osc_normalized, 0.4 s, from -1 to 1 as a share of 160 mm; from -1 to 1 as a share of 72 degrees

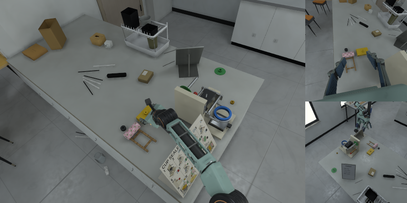R 517 567 424, 23 68 -70, 96 -7 26, 78. Base. Camera 141 123 1243, 44 45 -78, 61 -79 -11

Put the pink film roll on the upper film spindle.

[0.000, 0.000, 0.000, 0.000, 0.000, 0.000, -0.14, -0.343, 0.429, 0.000]
